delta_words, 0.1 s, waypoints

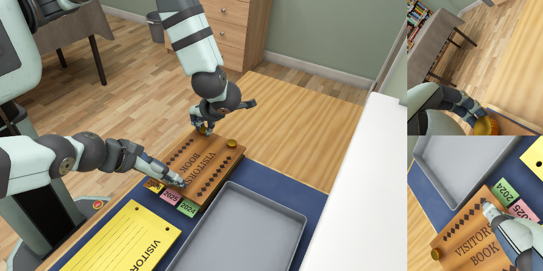R -53 449 433, 69 3 72, 22 94 -26, 26, tips 47 87 62, 22 121 81, 4 129 86, -15 121 82. L 4 526 586, -1 100 0, 55 1 -83, 21, tips 12 -24 104, 20 -57 105, 5 -56 105, -9 -36 47. Base. Camera 595, 0 68 73, 100 -1 0

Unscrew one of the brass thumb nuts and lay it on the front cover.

R left 1 down 4 near 1 tipleft 1 open 4t500500500i500501499m497505493r500500500 L right 0 cw 1 close 14t503492498i499506499m500506498r500500501 B500500500
